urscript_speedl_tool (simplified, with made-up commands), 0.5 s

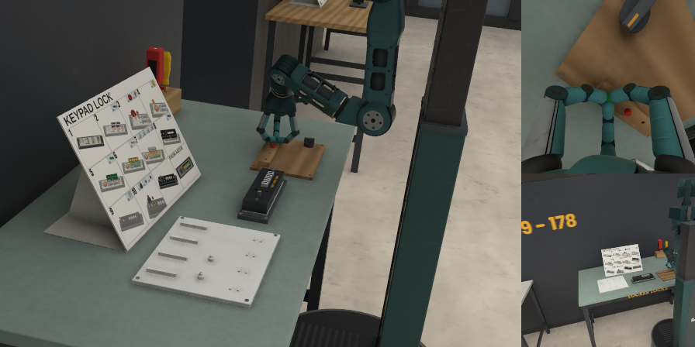R 108 720 1866, 0 100 0, 1 0 -100, 7, tips 0 -11 135, 11 6 136, -10 6 136. Base. Camera 744, 4 40 91, 100 -9 0

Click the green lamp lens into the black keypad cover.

speedl(in_tool([-0.002, 0.030, -0.057, 0.00, 0.00, -0.13]), a=5)
rq_move(255)
set_thumb([0.000, 0.000, 0.000])
set_index([0.000, 0.000, 0.000])
set_middle([0.000, 0.000, 0.000])
set_base([0.000, 0.000, 0.000])
